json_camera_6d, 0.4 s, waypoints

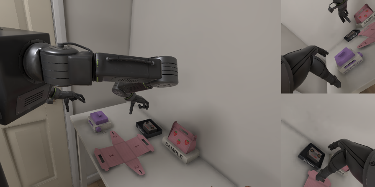R -11 92 920, 4 87 48, 87 -26 41, 81, tips 13 -10 103, 20 88 105, 6 89 106, -8 33 55, -18 33 50. L -369 69 940, 24 77 59, -78 51 -35, 81, tips 13 11 103, 20 -89 105, 6 -89 105, -9 -34 55, -18 -33 50. Base. Camera 639, 9 -90 -42
{"right": {"position": [-0.011, 0.092, 0.920], "rotation": [-0.484, -0.409, 0.774, 0.874, -0.263, 0.408], "gripper": 0.081, "thumb": [0.013, -0.010, 0.103], "index": [0.020, 0.088, 0.105], "middle": [0.006, 0.089, 0.106], "ring": [-0.008, 0.033, 0.055], "little": [-0.018, 0.033, 0.050]}, "left": {"position": [-0.369, 0.069, 0.940], "rotation": [0.574, 0.383, -0.724, -0.784, 0.511, -0.352], "gripper": 0.081, "thumb": [0.013, 0.011, 0.103], "index": [0.020, -0.089, 0.105], "middle": [0.006, -0.089, 0.105], "ring": [-0.009, -0.034, 0.055], "little": [-0.018, -0.033, 0.050]}, "base": [0.000, 0.000, 0.000]}

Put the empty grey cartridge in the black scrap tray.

{"done": true}
